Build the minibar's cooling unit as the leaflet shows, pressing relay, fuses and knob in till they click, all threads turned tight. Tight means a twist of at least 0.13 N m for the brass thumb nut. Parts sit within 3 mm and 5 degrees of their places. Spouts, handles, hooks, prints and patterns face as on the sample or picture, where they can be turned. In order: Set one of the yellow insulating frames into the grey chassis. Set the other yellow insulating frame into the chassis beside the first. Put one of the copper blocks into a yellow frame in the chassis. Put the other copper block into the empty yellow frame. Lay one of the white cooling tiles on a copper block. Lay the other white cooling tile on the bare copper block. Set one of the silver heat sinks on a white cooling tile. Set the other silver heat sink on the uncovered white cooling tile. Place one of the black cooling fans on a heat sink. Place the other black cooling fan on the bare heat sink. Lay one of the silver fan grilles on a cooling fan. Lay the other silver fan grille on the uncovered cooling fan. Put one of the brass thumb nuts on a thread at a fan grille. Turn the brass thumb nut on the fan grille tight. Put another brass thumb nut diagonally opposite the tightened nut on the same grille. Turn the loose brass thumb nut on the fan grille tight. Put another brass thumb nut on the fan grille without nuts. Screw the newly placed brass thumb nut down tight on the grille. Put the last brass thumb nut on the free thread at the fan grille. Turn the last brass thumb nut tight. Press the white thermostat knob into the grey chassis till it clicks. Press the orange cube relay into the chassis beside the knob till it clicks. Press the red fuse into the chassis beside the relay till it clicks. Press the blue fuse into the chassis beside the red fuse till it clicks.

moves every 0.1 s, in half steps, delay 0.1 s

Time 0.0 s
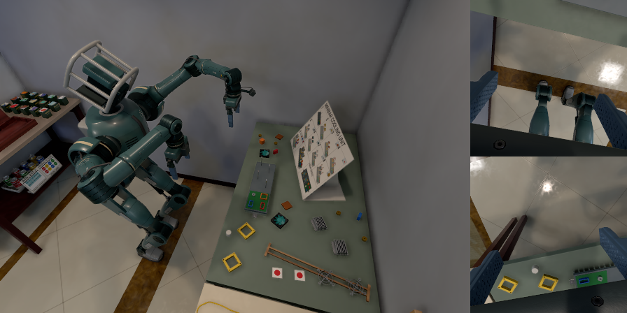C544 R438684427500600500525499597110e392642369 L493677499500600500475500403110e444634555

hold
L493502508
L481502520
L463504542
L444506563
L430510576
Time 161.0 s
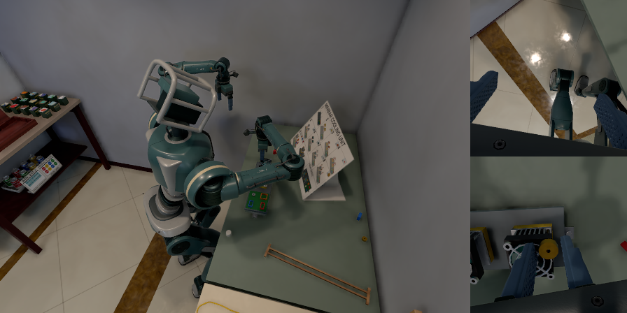C544 R528727486500600500497500600028e547673413 L480684543500600500552500414110e408645560

R500500500498386501500
R500500500500386500500
R500500500500386500500
R500500500498386501500
R500500500498386501500
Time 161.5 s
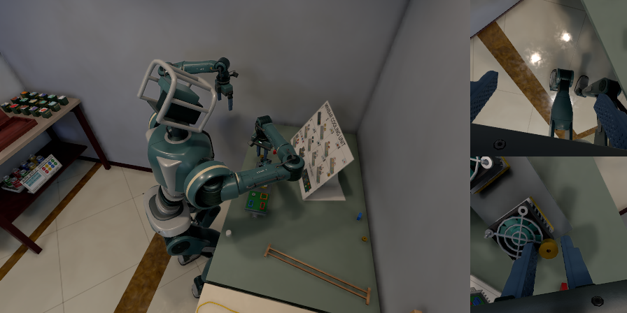C544 R528727485500600500413500548028e547673413 L480684543500600500552500414110e408645560

R500500500501394502500
R500500500501432502500
R500500500500474500500
hold
hold
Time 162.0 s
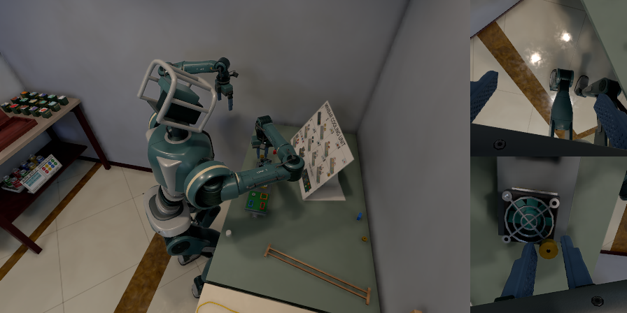C544 R528727486500600500401500489028e547673413 L480684543500600500552500414110e408645560

R500500500500546500472
R500500500500592500500
R500500500500612500500
R500502500499614498500
R500502500499614498500
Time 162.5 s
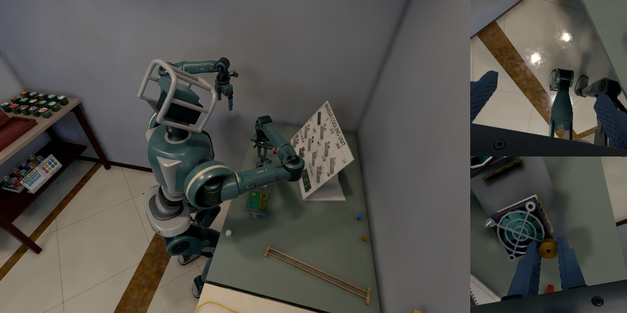C544 R528727486499600500413500550020e547673413 L480684543500600500552500414110e408645560

R500500500499614498500e500494500 Le499500498
R500500500502616499500
R500500500501614497500
R500500500499614498500
R500500500500614500500
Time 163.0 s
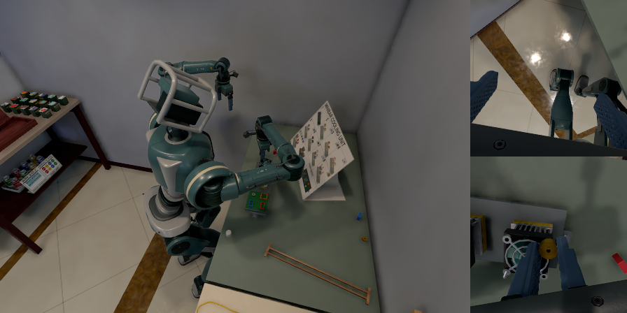C544 R528727485500600500499500600020e547673413 L480684543500600500552500414110e408645559

R500500500500616500500
R500500500499616498500
R500500500499614498500e498492505
R500500500499614498500
R500502500499614498500
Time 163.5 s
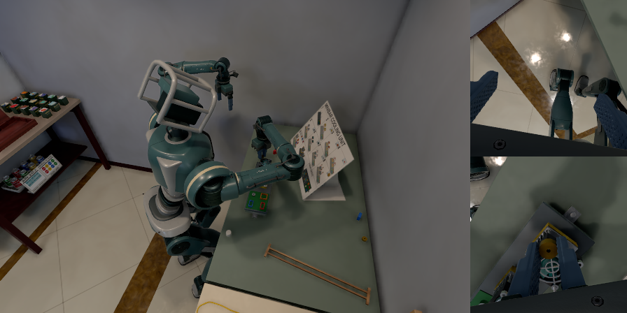C544 R528727485500600500586501551020e547673413 L480684543500600500552500414110e408645559

R500502500499616498500
R500502500501616497500
R500500500501616497500
R500500500499614498500
R500500500499614498500e499492503
